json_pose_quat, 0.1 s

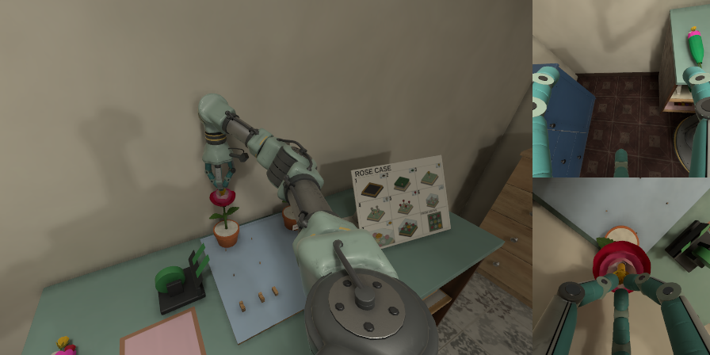R 512 -570 258, 1 0 -100, 41 91 0, 8, tips 0 -12 148, 10 6 147, -11 6 147. L 336 434 401, 73 -24 -64, -15 -97 19, 142, tips 0 82 147, 71 -41 147, -71 -41 147. Base. Head -61 31. Camera 68 -78 668, 42 -75 -51, -87 -49 0
{"right": {"position": [0.512, -0.570, 0.258], "rotation": [0.003, 0.208, 0.978, 0.000], "gripper": 0.008, "thumb": [0.000, -0.012, 0.148], "index": [0.010, 0.006, 0.147], "middle": [-0.011, 0.006, 0.147]}, "left": {"position": [0.336, 0.434, 0.401], "rotation": [0.119, 0.905, -0.027, 0.409], "gripper": 0.142, "thumb": [0.000, 0.082, 0.147], "index": [0.071, -0.041, 0.147], "middle": [-0.071, -0.041, 0.147]}, "base": [0.000, 0.000, 0.000], "head": [-1.058, 0.534]}

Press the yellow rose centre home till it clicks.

{"right": {"position": [0.469, -0.590, 0.275], "rotation": [0.058, 0.207, 0.976, -0.028], "gripper": 0.076, "thumb": [0.000, -0.045, 0.147], "index": [0.042, 0.024, 0.147], "middle": [-0.042, 0.024, 0.147]}, "left": {"position": [0.336, 0.434, 0.402]}}
